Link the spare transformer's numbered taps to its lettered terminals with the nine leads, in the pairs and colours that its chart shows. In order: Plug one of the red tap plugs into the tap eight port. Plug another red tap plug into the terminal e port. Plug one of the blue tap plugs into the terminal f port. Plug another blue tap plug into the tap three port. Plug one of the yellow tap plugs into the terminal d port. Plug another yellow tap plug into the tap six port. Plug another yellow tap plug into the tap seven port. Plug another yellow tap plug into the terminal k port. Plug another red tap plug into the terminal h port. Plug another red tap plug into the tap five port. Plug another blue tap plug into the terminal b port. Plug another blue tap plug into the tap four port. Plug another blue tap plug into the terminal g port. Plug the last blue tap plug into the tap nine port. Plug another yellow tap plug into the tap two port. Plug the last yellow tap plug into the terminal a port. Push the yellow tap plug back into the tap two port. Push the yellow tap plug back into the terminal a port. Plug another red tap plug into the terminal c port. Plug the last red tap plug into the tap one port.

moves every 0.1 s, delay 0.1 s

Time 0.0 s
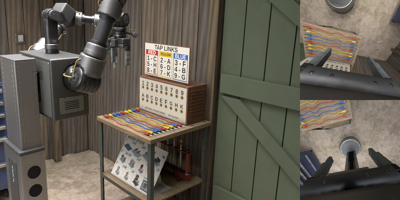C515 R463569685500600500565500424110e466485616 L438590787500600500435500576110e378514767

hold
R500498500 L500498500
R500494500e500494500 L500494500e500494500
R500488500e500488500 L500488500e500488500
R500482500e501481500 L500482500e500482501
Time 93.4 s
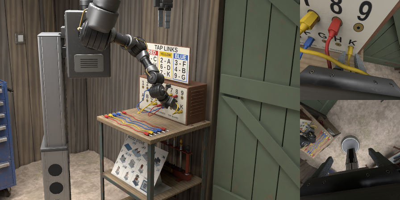C515 R516520637500600500520500402110e485436575 L542648760559563550565500424026e479556773

L477475479e477517508
L481479481e473529504
L483481483500501501500e465540500
L484482486500502501500e455547498
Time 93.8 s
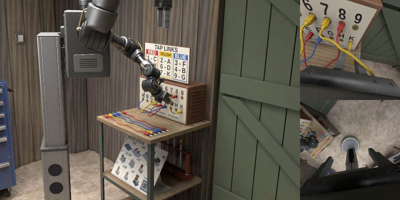C515 R515520637500600500520500402110e485436575 L533638751559564550565500424026e467566776

L484483487500502501500e451547494
L482484488500504501497e452538493
L482486490499511505500e463515504
L486490491499519508494e479487517
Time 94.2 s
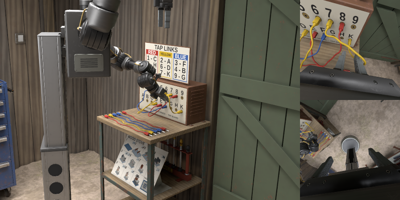C515 R515520637500600500520500402110e485436575 L526632746560566546561501421026e449581775

L490495494498521510500e495462529
L494501498498520510500e497457529
L495503500497520510500e490462525
L493503499496523510497
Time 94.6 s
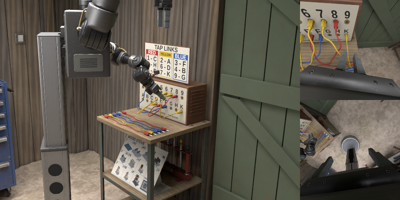C515 R516520637500600500520500402110e485436575 L522630745561574528536506407020e446566785

L492502498496525511494
L491503498497526512500
L491507498497526511497
L492513497497527508500
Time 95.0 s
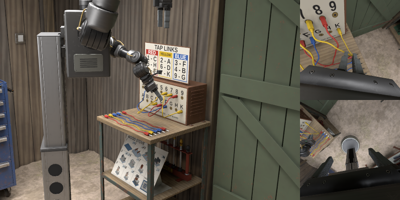C515 R515520637500600500520500402110e485436575 L519631744554584504501505400011e441558790

L490523495496527505500
L488532494496527500500
L486541494496527496496
L486547494495526492500
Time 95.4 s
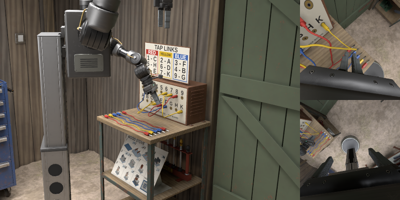C515 R516520637500600500520500402110e485436575 L515642742547586481464499407005e435559791

L489547496494525489495
L496540501493522488500
L504530509492519488500
L511519515490515488500
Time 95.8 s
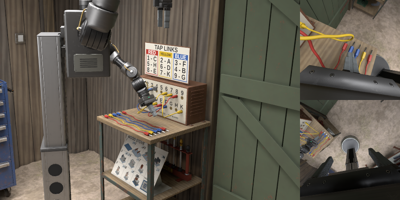C515 R515520637500600500520500402110e485436575 L512659742548577458435499424000e433567788

L514515515490511489500
L512518509493507493500
L508519502497504496500
L504511499499501499500
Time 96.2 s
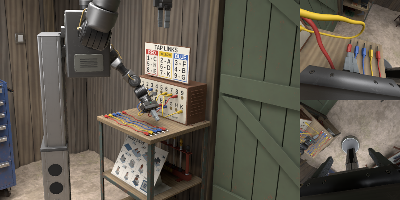C515 R515520637500600500520500402110e485436575 L517667747550565442425500434000e439574783

hold
hold
hold
hold
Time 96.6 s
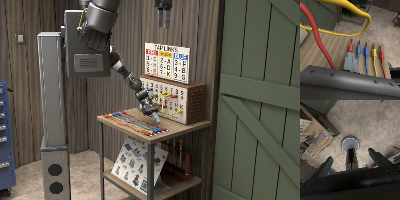C515 R515520637500600500520500402110e485436575 L517668746550564442424500435000e439575782

hold
L505501495500500500526
L509502490
L512502487
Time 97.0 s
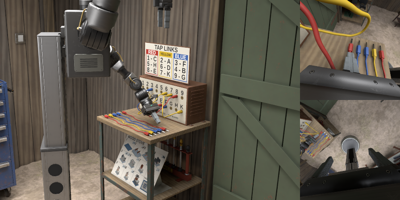C515 R515520637500600500520500402110e485436575 L518669745550564442424500435000e440576781

L511503488
L510507489
L509511490
L506514493
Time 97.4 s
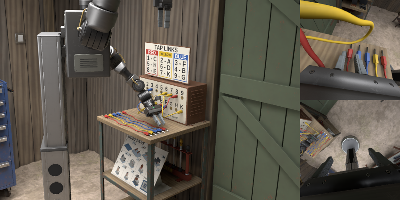C515 R515520637500600500520500402110e485436575 L523671741550564442424500435026e444579778

L504515496
L501511498
L500504499500499500474
hold
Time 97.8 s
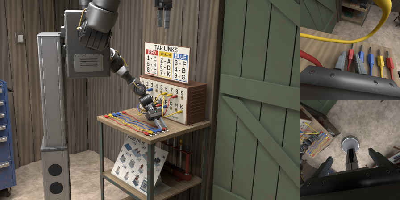C515 R515520637500600500520500402110e485436575 L524676739550564442424500435026e446582775

L500500500
hold
L500498499
L500487499
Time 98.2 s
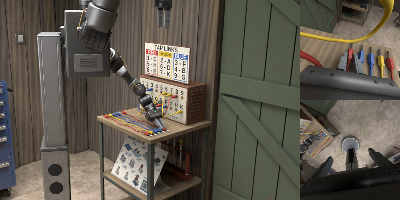C515 R515520637500600500520500402110e485436575 L524676739551564442425500434017e446582775

L498475498501499501500
L491467491503492503500
L483463485505484506500
L481457486506479508500
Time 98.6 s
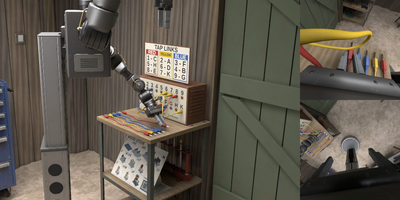C515 R516520637500600500520500402110e485436575 L522666737553568448430500428017e437574783

L486451493506477508500
L495447502505476508500
L502446509504476507500
L507453514503476504500
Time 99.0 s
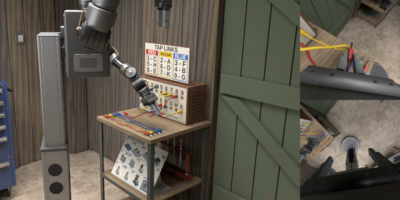C515 R515520637500600500520500402110e485436575 L517646735558577473457500410017e431563790

L507461515502474501500e505485506
L505474514502473497500e504495502
L504482514502472495500
L504488512501472493500
